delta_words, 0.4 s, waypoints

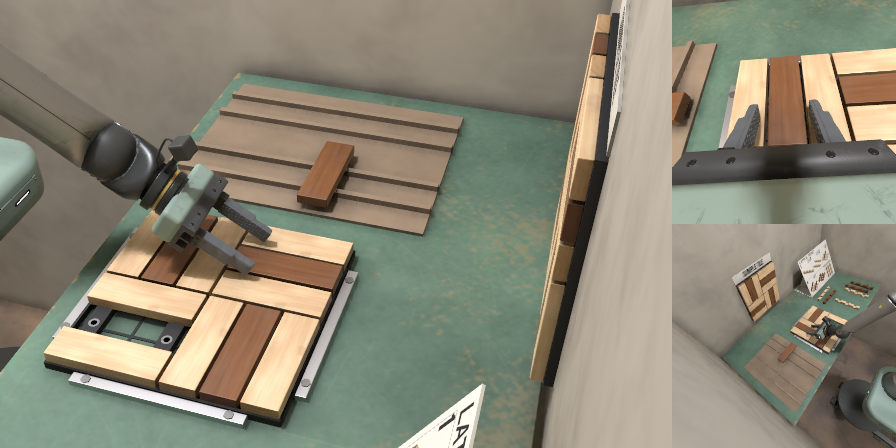R -114 718 821, 81 54 -23, -27 0 -96, 57. Camera 765, 0 64 77, 100 1 0

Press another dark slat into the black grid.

R right 36 near 12 tipaway 0
